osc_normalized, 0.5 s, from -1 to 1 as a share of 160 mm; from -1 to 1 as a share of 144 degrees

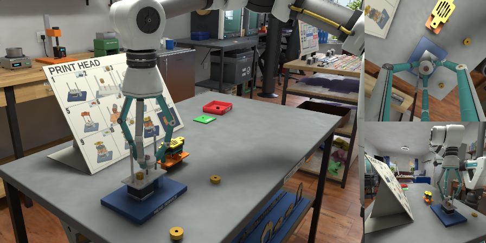R 447 226 97, 0 0 -100, -98 -19 0, 35, tips 0 -22 199, 22 14 199, -20 12 199. Base. Camera -46 624 415, 65 -68 -34, -72 -69 0

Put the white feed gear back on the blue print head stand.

[-0.002, 0.000, -0.086, 0.000, 0.000, 0.000, 0.77, 0.000, 0.000, 0.000, 0.000, 0.000, 0.000, 0.000, 0.000, 0.000, 0.000, 0.000, 0.000]
